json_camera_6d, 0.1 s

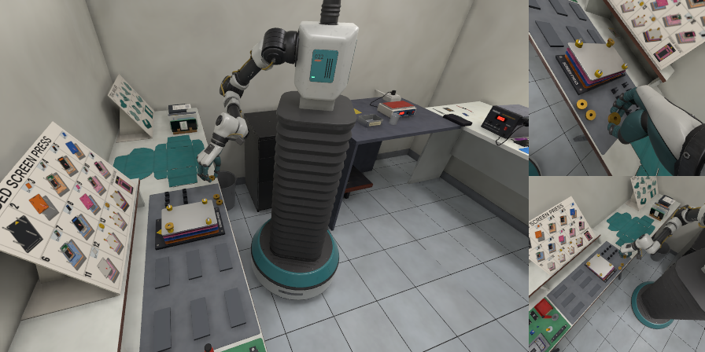R -214 4 1011, -3 80 60, -70 41 -59, 18, tips 16 31 124, 24 63 125, 6 64 125, -10 41 58, -21 40 53. Base. Camera 702, 3 -80 -60
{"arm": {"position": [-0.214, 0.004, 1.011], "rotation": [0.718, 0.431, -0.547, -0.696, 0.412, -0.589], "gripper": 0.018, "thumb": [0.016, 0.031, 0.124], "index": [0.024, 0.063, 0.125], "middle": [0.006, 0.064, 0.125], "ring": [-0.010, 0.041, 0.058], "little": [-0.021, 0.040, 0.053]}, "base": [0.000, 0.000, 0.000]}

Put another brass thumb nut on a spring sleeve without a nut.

{"arm": {"position": [-0.229, 0.000, 0.985], "rotation": [0.787, 0.383, -0.484, -0.617, 0.455, -0.643], "gripper": 0.003, "thumb": [0.017, 0.049, 0.118], "index": [0.022, 0.055, 0.122], "middle": [0.005, 0.054, 0.121], "ring": [-0.010, 0.041, 0.057], "little": [-0.021, 0.041, 0.051]}, "base": [0.000, 0.000, 0.000]}
